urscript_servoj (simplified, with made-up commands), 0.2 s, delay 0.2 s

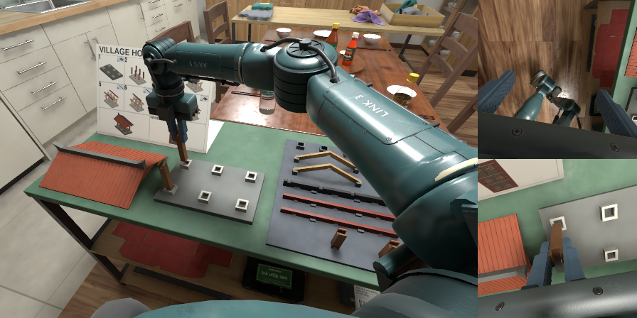R joints 94 10 -102 47 -79 84 -103, 612 -105 126, 0 1 -100, -66 -75 -1, 15. L joints 129 63 -111 107 -70 98 -103, 411 312 278, 1 1 -100, 58 -82 0, 110. Torso joints 316. Base. Head -26 43. Camera 104 -36 499, 66 -32 -68, -44 -90 0
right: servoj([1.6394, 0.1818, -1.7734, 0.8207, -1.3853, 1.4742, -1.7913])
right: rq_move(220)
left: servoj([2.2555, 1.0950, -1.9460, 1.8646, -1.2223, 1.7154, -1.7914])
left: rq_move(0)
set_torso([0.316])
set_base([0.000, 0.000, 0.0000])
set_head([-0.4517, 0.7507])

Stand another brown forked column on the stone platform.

right: servoj([1.6285, 0.1812, -1.7775, 0.8170, -1.3893, 1.4686, -1.8000])
right: rq_move(254)
set_base([0.000, 0.000, 0.0002])
